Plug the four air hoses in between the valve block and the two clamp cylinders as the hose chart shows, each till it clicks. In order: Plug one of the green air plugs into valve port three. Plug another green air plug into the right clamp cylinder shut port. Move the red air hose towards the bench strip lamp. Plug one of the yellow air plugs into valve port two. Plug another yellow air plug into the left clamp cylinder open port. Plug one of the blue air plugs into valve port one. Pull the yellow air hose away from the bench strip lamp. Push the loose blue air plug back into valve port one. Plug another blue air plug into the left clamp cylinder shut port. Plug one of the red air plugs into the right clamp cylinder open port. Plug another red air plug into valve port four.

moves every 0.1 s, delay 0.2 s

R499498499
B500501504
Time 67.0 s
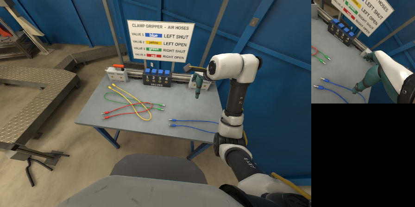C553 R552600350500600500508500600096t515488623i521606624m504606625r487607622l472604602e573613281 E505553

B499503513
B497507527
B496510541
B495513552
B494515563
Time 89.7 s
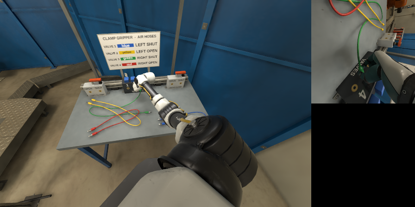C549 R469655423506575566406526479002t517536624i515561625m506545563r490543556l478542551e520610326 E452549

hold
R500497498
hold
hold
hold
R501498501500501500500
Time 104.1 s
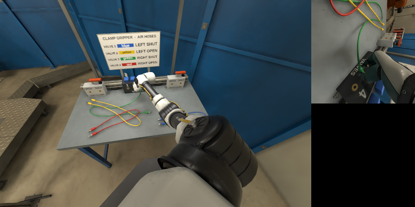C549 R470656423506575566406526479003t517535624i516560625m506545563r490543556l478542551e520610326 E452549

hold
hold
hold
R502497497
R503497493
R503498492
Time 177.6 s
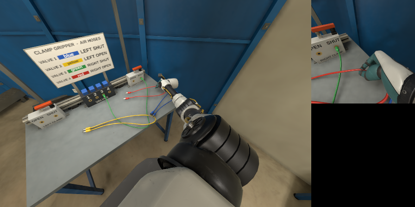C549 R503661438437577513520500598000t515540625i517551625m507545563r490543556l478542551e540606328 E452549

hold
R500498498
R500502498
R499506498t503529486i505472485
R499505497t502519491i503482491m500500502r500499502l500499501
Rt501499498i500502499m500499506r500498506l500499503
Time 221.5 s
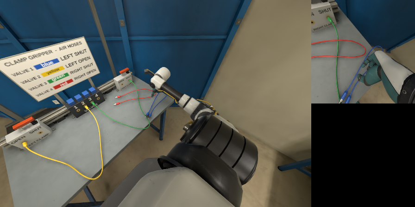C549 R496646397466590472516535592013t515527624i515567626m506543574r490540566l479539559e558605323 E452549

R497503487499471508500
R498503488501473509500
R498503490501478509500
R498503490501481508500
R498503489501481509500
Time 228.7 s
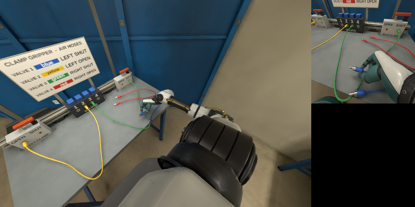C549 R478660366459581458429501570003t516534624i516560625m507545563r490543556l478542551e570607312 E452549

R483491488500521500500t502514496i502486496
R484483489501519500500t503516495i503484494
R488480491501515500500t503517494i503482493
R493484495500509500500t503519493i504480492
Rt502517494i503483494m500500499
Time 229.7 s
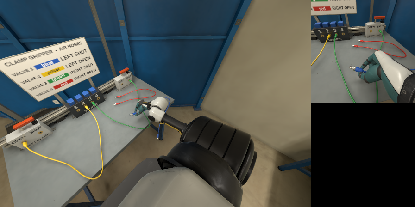C549 R468653360445580479465500594003t516534625i516560626m507545562r490543556l478542551e565621295 E452549

B503506515
B507512531
Rt500511497 B511519547
Rt499510497 B513525559
Rt499512496i502489496 B515529568
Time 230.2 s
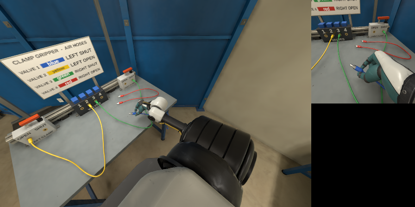C549 R467653360444580479465500594003t518534625i516560626m507545562r490543556l478542551e563621294 E452549

Rt499514496i502487496 B516531573
Rt499510497i501491497 B515531573
B514529569
B513525560
B510519546
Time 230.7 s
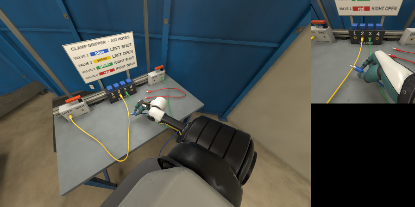C549 R468653360445581479465500594003t517534625i516559626m507545562r490543556l478542551e565621294 E452549

B507513532
B503506515
hold
hold
hold
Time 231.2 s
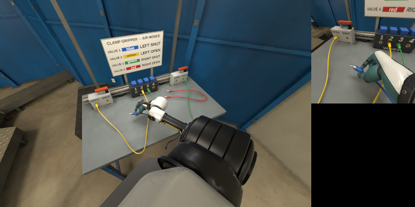C549 R469653361445581479465500594003t517534625i516559625m507545562r490543556l478542551e567621295 E452549

hold
hold
hold
hold
hold
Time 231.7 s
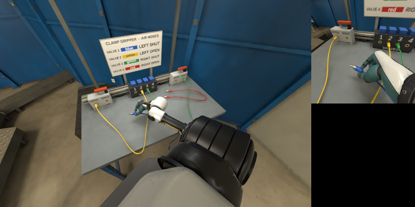C549 R468653360445581479465500594003t517534625i516559625m507545562r490543556l478542551e565621295 E452549

hold
hold
Rt498510497
hold
hold
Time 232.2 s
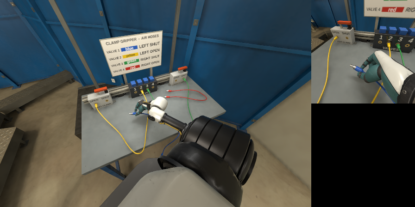C549 R468653360445580479465500594003t517534625i516559625m507545562r490543556l478542551e565621295 E452549

hold
hold
hold
hold
hold
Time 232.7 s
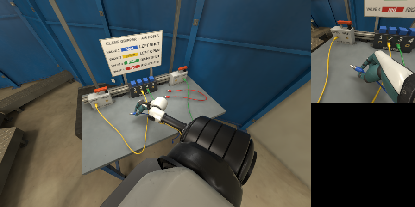C549 R468653360445581479465500594003t517534625i516560625m507545562r490543556l478542551e565621295 E452549

hold
hold
hold
hold
hold
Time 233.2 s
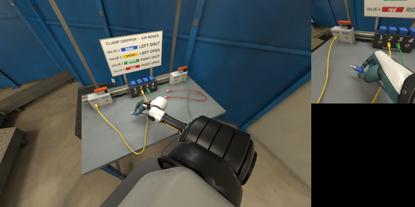C549 R468653360445581479465500594003t517534625i516560625m507545562r490543556l478542551e565621295 E452549

hold
hold
hold
hold
hold
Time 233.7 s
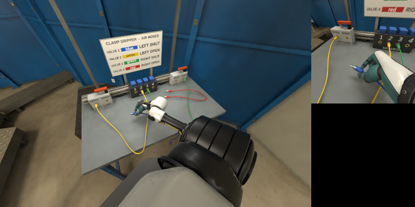C549 R468653360445581479465500594003t517534625i516560625m507545562r490543556l478542551e565621295 E452549

hold
R499499503502506502500
R500499508504513504500
R501500511506520506500
R501500513507522506500t498511496
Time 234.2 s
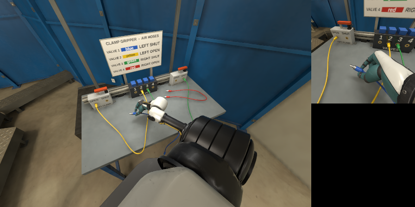C549 R468653361443580481467499594003t517534625i516560625m507545562r490543556l478542551e564621294 E452549

R500501513507523507500t499513495i502488496
R499500514506524507500t499515495i502486495
R499500514506525507500t500516495i503485495
R499500515505524507500t500518494i503483494
R499501513505522507500t501520493i503481493
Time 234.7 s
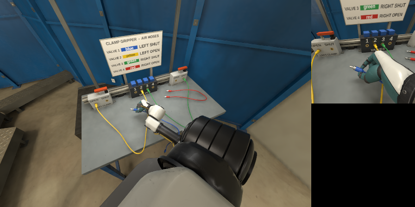C549 R469653369434574511503488599003t516534624i516559625m507545562r490543556l478542551e555629281 E452549

R498500512504519506500
R498500510503518505500
R498499511502518505500
R498500514500521505500
R498500519498525505500
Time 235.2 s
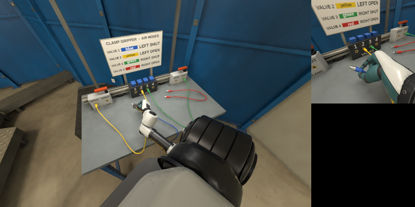C549 R469653376435565539538483591002t515534625i516559625m507545562r490543556l478542551e543633275 E452549

R498499524495527503500t501514495i502487495
R498499527492528501500t502516495i503485495
R497499530487526498500t502518494i503483494
R495499531483524496500t502520493i503482493
R493499531480520494500t503520493
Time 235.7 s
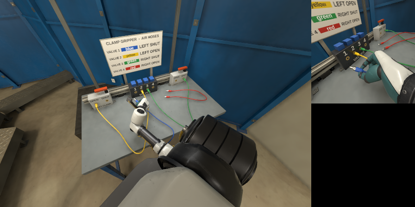C549 R469654387452564559572491568003t515534625i516559625m507545562r490543556l478542551e525634281 E452549

R492500529479517493500
R492501524481511493500
R492500519485507494500
R495500510491504496500
R499498503496502498500
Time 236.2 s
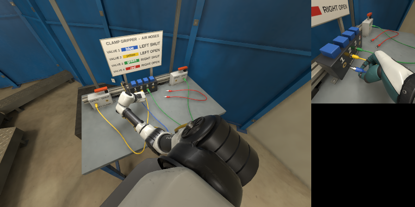C549 R467655401477584549590500543002t515535624i516559626m507545562r490543556l478542551e503624301 E452549

Rt504517494i503484494
Rt503511497i502490497
Rt502509497i501491497
Rt502509497
Ri501491497
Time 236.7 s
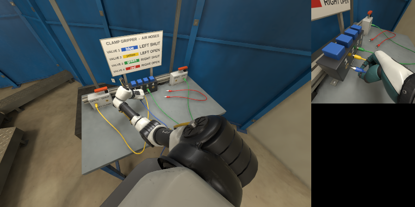C549 R467656403481589542592500540003t516535625i516560626m507545562r490543556l478542551e498619306 E452549

R499498501499500500500
R497499504498502499500
R496498507497504499500
R496498506498503499500
R497497504
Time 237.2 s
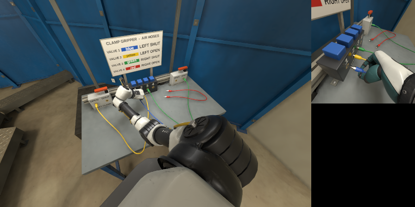C549 R466656404482589541592500540003t516534624i516560626m507545562r490543556l478542551e497618308 E452549

R498497501m500500501
hold
hold
R500498499
hold
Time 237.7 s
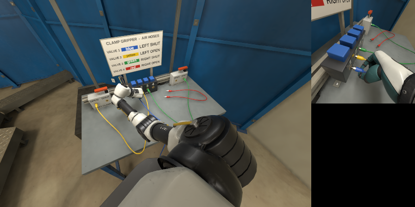C549 R465656406484590540593500537003t516534624i516560626m507545563r490543556l478542551e494614310 E452549

hold
hold
hold
R499497499506500502500
R499497499511500504500t503514496i502487496r500500501
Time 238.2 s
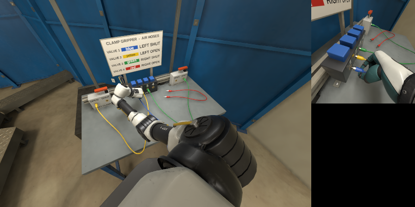C549 R465656406484590540593500537003t516534624i516560626m507545563r490543556l478542551e494614310 E452549

R499498498509500504500t504517494i503483494
Rt505521493i504479492
R498497501t505524490i505476489r499501500
R496498503501500500500t505527488i505472487
R494498505t505530486i506469485
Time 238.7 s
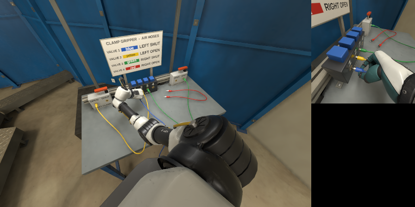C549 R465656407480585549593500537002t516535624i516560626m507545563r490543556l478542551e496617308 E452549

R493497506t506533484i507467483
R493497506t506534483i507465481r500500499
R493497506
R492497507
R491497508
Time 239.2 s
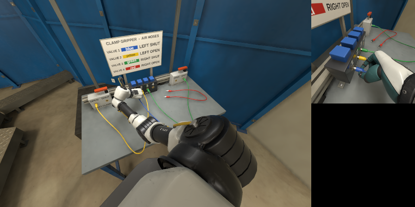C549 R463656408481585549593500537001t515536624i516560626m507545563r490543556l478542551e494615309 E452549

R491498508
R491498508t505533483
R492498506
hold
R496497501
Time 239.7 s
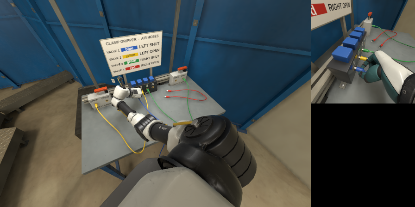C549 R462656410482585549593499536000t515537624i515560626m507545563r490543556l478542551e491613312 E452549

R499497498
R503498497
R504498495
R504498495
hold
